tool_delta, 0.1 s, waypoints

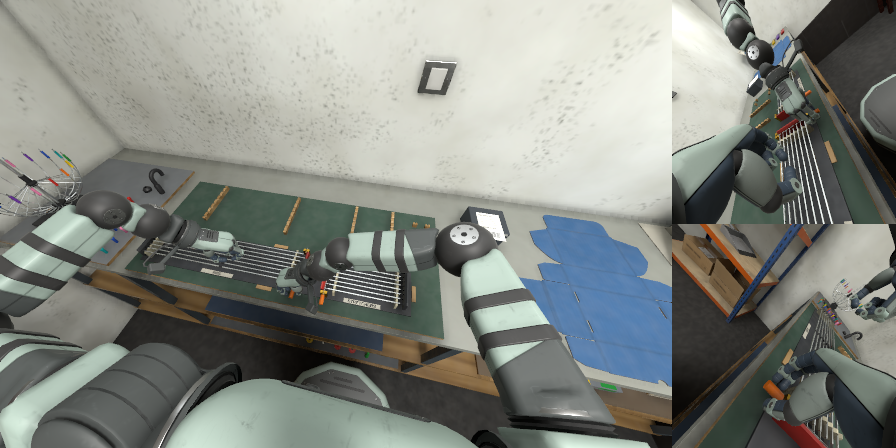R -129 640 247, 0 100 -3, -97 0 23, 20, tips 12 22 105, 20 55 106, 6 55 106, -8 34 52. L -281 532 292, 1 100 -1, -98 1 -21, 3, tips 14 -28 91, 15 -51 92, 5 -37 62, -8 -34 55. Base. Head 12 52. Camera 688, 0 79 62, 100 0 0

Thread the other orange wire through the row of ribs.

R500500500500498501499t500502500i500501500m500501500r500500503 L500500500500500500499t500500500i500500500m500500500r500500500 B500499500 E501497
